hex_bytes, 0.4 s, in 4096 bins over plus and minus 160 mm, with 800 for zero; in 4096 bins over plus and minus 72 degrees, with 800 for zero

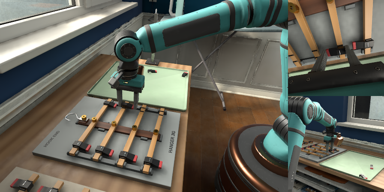R -43 420 581, 0 100 -1, -97 0 23, 49. Base. Camera 467, 2 55 84, 100 -4 0

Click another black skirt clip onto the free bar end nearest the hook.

7FE80F814800800800A56800800800
